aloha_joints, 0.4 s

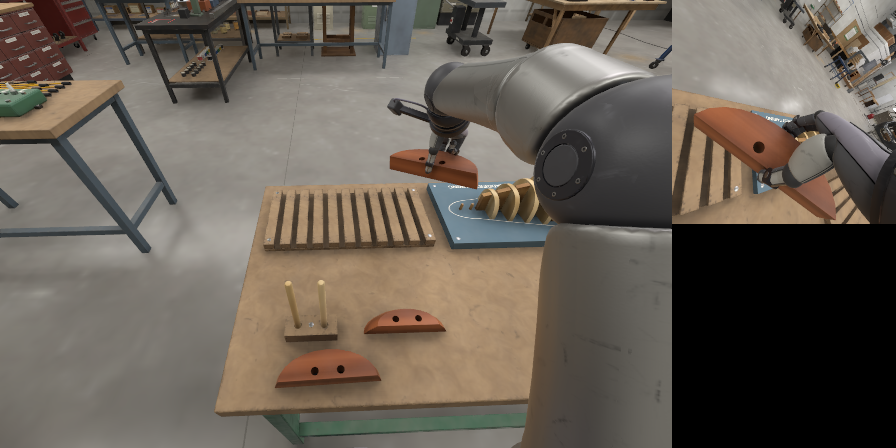R joints 146 3 -1 74 -33 -46 60, 622 -234 214, 3 4 -100, 72 -70 -1, 50, tips 12 7 105, 20 69 106, 5 70 105, -8 36 47. Torso joints 727. Base. Camera 132 -4 541, 69 -2 -72, -3 -100 0
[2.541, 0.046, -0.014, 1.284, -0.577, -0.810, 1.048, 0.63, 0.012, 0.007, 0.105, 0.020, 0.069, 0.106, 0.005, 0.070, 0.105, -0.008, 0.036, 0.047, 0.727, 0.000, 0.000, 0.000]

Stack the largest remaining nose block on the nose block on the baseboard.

[2.537, 0.042, -0.024, 1.271, -0.567, -0.822, 1.073, 0.44, 0.012, 0.025, 0.103, 0.019, 0.060, 0.105, 0.005, 0.061, 0.103, -0.008, 0.036, 0.047, 0.727, 0.000, 0.000, 0.000]
